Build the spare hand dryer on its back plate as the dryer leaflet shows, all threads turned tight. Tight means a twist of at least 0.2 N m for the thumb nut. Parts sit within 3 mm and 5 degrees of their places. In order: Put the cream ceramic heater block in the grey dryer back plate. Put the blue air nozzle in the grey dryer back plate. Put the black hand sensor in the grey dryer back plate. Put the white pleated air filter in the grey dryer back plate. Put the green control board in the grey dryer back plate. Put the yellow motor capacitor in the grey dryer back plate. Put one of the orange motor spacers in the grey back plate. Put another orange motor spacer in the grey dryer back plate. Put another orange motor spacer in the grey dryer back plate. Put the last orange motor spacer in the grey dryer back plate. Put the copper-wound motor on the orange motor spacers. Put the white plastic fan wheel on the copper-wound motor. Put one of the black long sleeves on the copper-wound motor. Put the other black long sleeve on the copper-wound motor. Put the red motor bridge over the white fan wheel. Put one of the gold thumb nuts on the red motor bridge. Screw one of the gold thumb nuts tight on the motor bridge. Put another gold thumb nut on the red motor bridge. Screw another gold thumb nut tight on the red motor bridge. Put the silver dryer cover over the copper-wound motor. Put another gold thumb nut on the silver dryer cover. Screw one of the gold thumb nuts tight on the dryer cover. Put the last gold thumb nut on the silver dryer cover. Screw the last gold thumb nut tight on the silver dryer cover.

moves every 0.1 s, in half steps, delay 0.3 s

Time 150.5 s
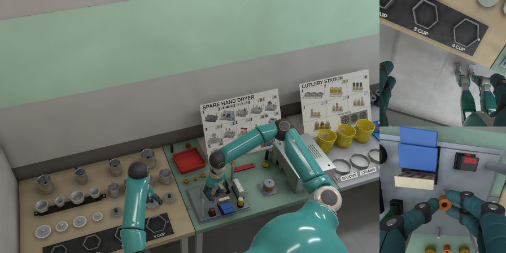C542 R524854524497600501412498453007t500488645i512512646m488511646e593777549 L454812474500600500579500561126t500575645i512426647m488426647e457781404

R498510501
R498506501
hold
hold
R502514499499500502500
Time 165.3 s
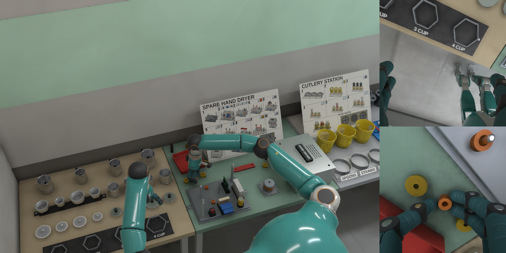C542 R504866562501600500462501407020t500481645i512518647m488518647e576799544 L454812474500600500579500561126t500575645i512426647m488426647e457782405

Rt500506500i500495500m500495500
Rt500505500i500494500m500495500
Rt500505500i500494500m500495500
Rt500501499i500499499m500499499
Rt500505498i500497498m500497499
Rt500508496i500494497m500495498
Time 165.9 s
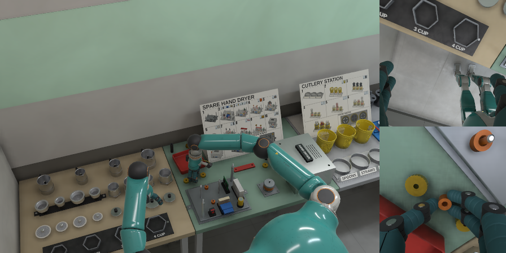C542 R504866562501600500462501407010t500486646i512514647m488513647e576799544 L454812474500600500579500561126t500575645i512426647m488426647e457782405

Rt500510496i500492497m500493498
hold
Ri500491497
Rm500495498
hold
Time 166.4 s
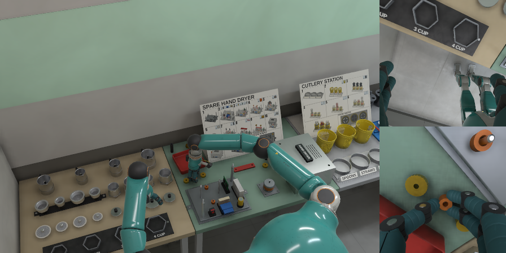C542 R504866562501600500462501407007t500488645i512513647m488511646e576799544 L454812474500600500579500561126t500575645i512426647m488426647e457782405

R502496499
R505472495502496499500e508474500
R513446488502492501500e519456507
R532428473501486502500e543448520
R551426457498480501500e556442524
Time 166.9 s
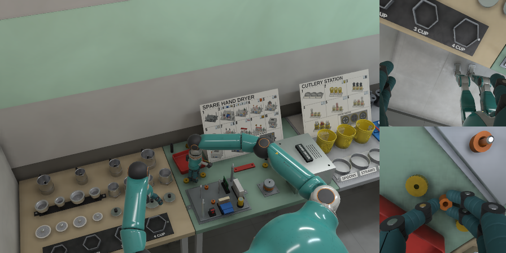C542 R504865562501600500463501407006t500488645i512513647m488510646e576799545 L454812474500600500579500561126t500575645i512426647m488426647e457782405

R559424449500478500500e561442521
R564432446499476498500e563454518
R566432443499476498500e561456513
R566440443498478499500e560460509
R557454452498482499500e549468505
